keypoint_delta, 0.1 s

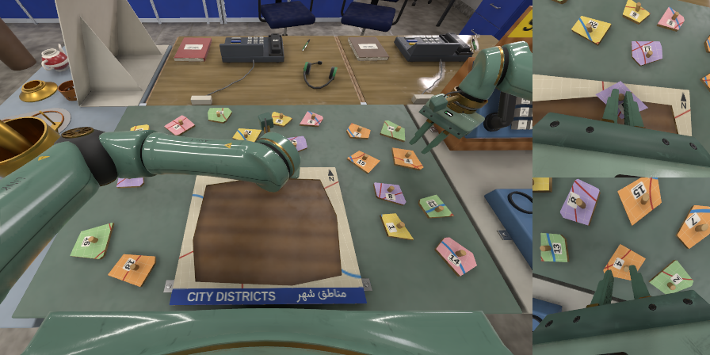R 429 429 386, -15 99 -9, -51 0 86, 29. L 19 426 311, 6 82 57, 99 0 -11, 11. Base. Head 0 57. Camera 500, 0 84 54, 100 0 0

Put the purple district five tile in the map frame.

R503512508500500501500499501 L533500492533499483558499494 B500500500
